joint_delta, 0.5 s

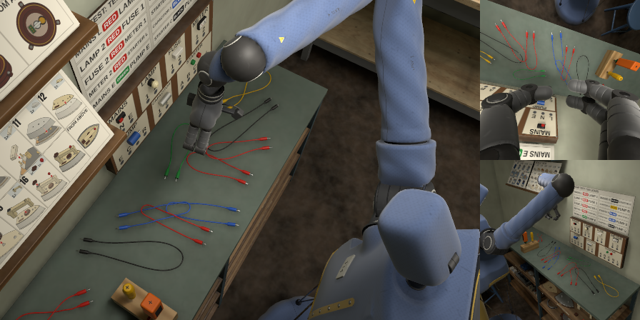R joints 149 42 -121 122 -71 38 72, 612 -206 458, 8 9 -99, -9 99 8, 22, tips 0 -23 158, 15 21 160, -15 21 160. Torso joints 680. Base. Camera 353 367 1489, 12 -47 -87, -92 -37 7

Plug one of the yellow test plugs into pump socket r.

R407503437495585399161499t500500500i500500500m500500500 T499 B500500500
